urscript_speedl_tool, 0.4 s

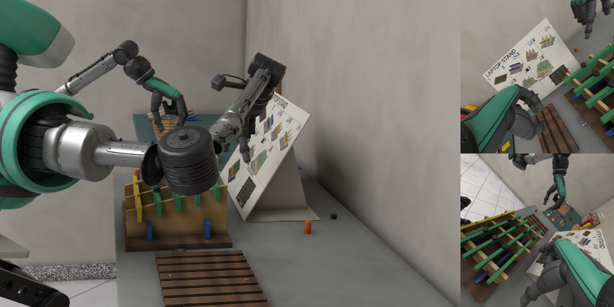R 23 342 1464, 0 100 -1, -42 0 91, 67, tips 15 -9 124, 15 102 125, 6 44 75, -10 40 66, -21 39 60. L -152 343 1734, 4 100 -2, -99 4 -10, 23, tips 15 -28 125, 24 -66 125, 7 -66 125, -10 -40 66, -21 -39 60. Base. Camera 531, 1 23 97, 100 -3 0

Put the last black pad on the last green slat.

speedl(in_tool([-0.047, -0.071, 0.031, 0.03, -0.15, 0.11]), a=5) # right
rq_move(133) # right
set_thumb([0.000, 0.010, 0.000]) # right
set_index([0.000, -0.042, 0.002]) # right
set_middle([0.000, 0.000, 0.000]) # right
set_ring([0.000, 0.000, 0.000]) # right
set_little([0.000, 0.000, 0.000]) # right
speedl(in_tool([0.000, 0.000, 0.000, 0.00, 0.00, 0.00]), a=5) # left
rq_move(195) # left
set_thumb([0.000, 0.000, 0.000]) # left
set_index([0.000, 0.000, 0.000]) # left
set_middle([0.000, 0.000, 0.000]) # left
set_ring([0.000, 0.000, 0.000]) # left
set_little([0.000, 0.000, 0.000]) # left
set_base([0.000, 0.000, 0.000])
